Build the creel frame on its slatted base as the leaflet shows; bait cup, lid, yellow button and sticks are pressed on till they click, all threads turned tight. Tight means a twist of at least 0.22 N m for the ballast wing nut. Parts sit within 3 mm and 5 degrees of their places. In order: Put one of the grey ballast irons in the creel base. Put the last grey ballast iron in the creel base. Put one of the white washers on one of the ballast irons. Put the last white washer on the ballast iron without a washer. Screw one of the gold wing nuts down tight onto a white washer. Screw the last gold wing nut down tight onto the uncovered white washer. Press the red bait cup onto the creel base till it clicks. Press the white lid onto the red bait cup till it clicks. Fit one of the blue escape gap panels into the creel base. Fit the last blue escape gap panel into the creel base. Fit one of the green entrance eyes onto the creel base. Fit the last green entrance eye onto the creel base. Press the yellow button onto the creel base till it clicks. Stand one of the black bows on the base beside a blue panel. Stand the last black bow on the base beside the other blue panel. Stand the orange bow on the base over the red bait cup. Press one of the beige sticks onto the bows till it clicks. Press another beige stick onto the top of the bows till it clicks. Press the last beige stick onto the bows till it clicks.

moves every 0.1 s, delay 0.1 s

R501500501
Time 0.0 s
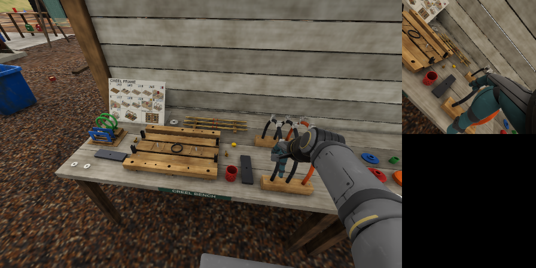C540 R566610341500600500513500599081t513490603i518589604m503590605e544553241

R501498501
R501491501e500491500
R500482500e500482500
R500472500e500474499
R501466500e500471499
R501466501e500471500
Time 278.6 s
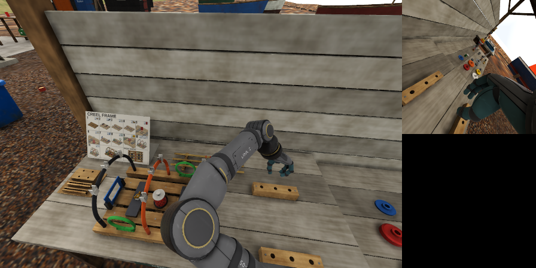C540 R570625342499600498599500489028t512519604i520559605m505559605e498581284

B533500500
hold
hold
hold
hold
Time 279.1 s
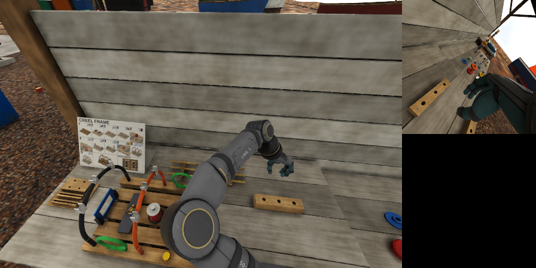C540 R570624342499600498599500489028t512519604i520559605m505559605e497581281

hold
hold
hold
R500501501500499500500t500501500i500499500
R495507506500495501500t500503500
R488515512500489502500t501510498i500495499m500496499
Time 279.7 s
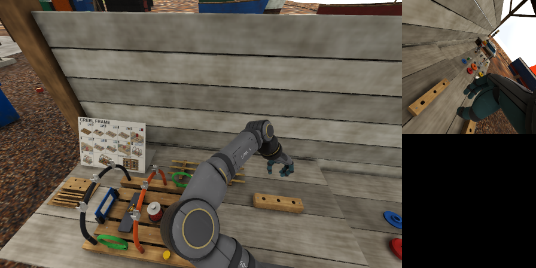C540 R570625342499600498600500490027t513520604i520559605m505559605e497581281

R480524519500483503500t500502500i500499500m500499500
R474530523501478504500t501509498i500495499m500495499
R470534526500475504500t500496501i500501501m500500501
R469536527500474504500
R468536528500473504500
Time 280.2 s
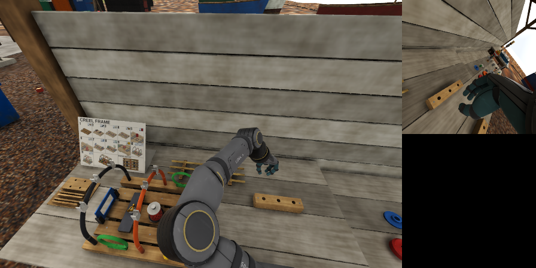C540 R560636351496600497598505518020t513524604i520557606m505557605e497580278

R469536528500473505500
R469536528500473505500
R469536529499474505500
R469536529499474504500
R468536529498474504500
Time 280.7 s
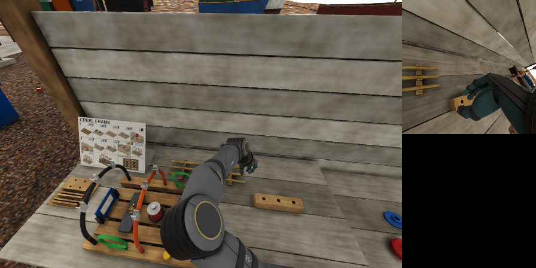C540 R547650362492599493585511551023t513522604i520557606m505557605e499578281

R469536528498474504500
R468536528498474504500
R469536528498473504500
R469536529498473504500
R469536529497473504500
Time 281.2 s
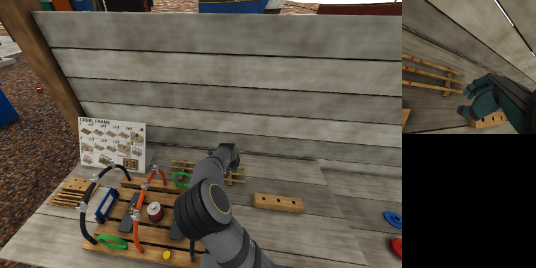C540 R535665372491599486562516577023t513521604i520557606m505557605e504579290

R469536529497474503500e513517529
R468536528497474503500e513521529
R468536528497474503500e513525530
R468537528497474503500
R470538527497475502500
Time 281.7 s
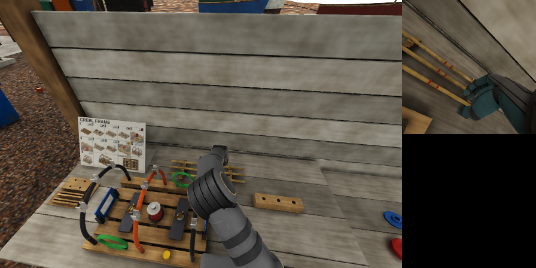C540 R522679383494598479531522593023t513521604i520557606m505557605e509587301

R477541521498481502500
R486541513498487501500
R494532506
R498520502
R501509501
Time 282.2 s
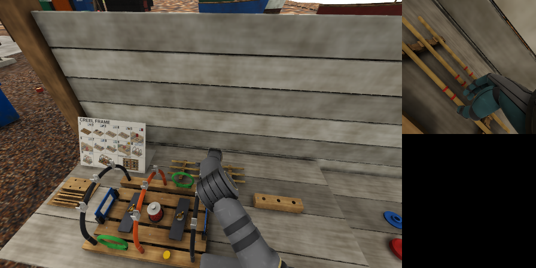C540 R516693388497597475513525596023t513521604i520557606m505557605e513598309

R501504500
hold
hold
hold
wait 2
Re508495503
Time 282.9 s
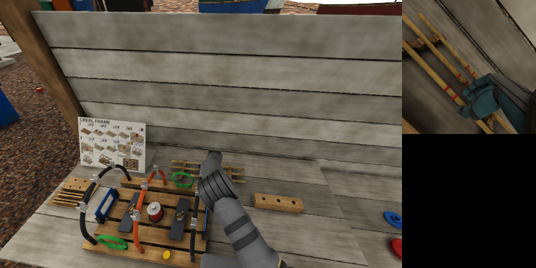C540 R516694389497597475513525596023t513521604i520557606m505557605e513599309

Re515491505
Re519489506
Re519490506
Re517492505
R500499500
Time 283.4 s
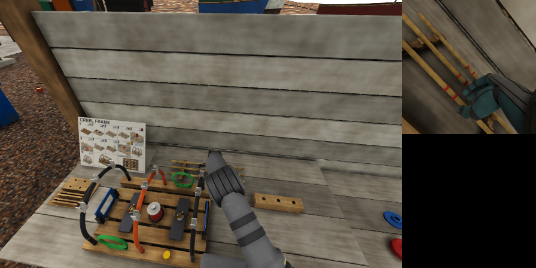C540 R516694388497597475513525596023t513521604i520557606m505557605e519596311

hold
hold
hold
hold
R501509500
R501518500501500500500t500503500i500495500m500497500
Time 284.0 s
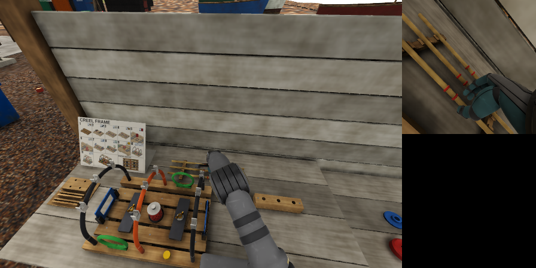C540 R516694389497597475513525596023t513521604i520557606m505557605e521595312

R501519500t500505500i500493500m500495500
R500513500t500505500i500493499m500495500
Rt500505500i500492499m500495500
Rt500504500i500493500m500495500
Rt500504500i500495500m500495500
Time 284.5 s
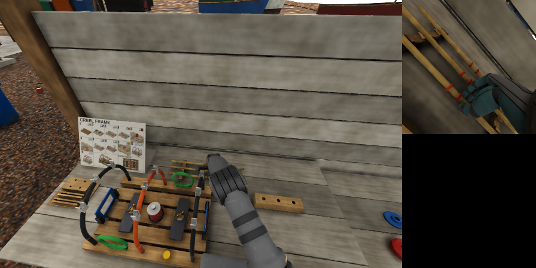C540 R516699389497597476513524596010t513527605i520549606m505551606e520599313

Rt500499500i500501500m500494500
Rm500494500
Rt500507498i499494498m500498498
Rt501514496i498490498m500496497
Rt501518494i498489497m500494496
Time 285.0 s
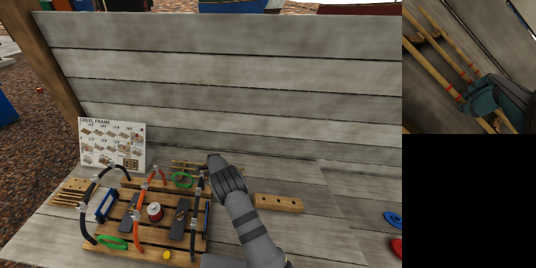C540 R516699389497597476513524596008t513527605i520547606m505548606e520599313

Rm500493496
hold
R501497499i498490496
R501492499m499494497
R501486499
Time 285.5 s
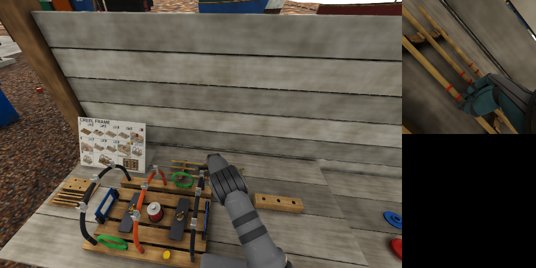C541 R516699388497597476513524596006t513529604i521547606m506548605e520598312

R501482499
R501483500
R501487500
Rt503515495
R501495500
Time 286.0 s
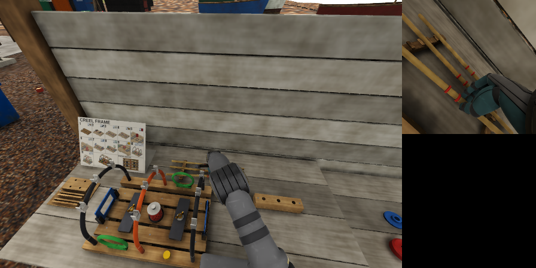C540 R516693389497597476513524596006t512529604i521547606m506548605e520595311

hold
hold
hold
hold
R499484499
R497467498
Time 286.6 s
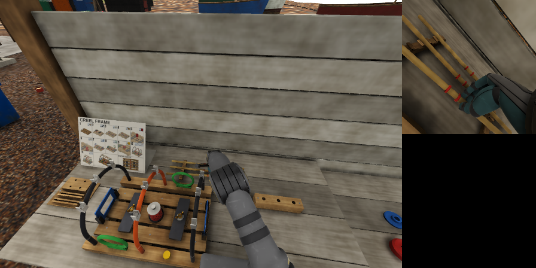C540 R516692388497597476513524596006t513528604i521547606m506548605e520594311

R490448495501501501500
R483438490502501501500
R473436484503501500500t503515495i497490496
R465438479505501500500
R457443475505502499500
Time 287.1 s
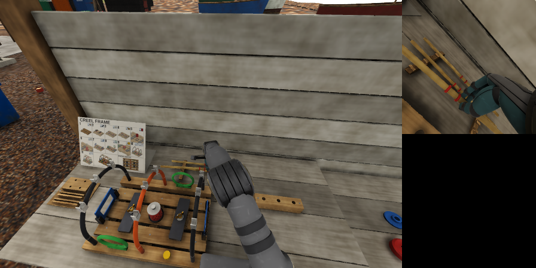C540 R508671385496598479514521597006t513528604i521547606m506548605e517580301

R452447472506502500500
R449450471506502499500
R448452471507502500500
R447452470507502500500
R448452471507502500500
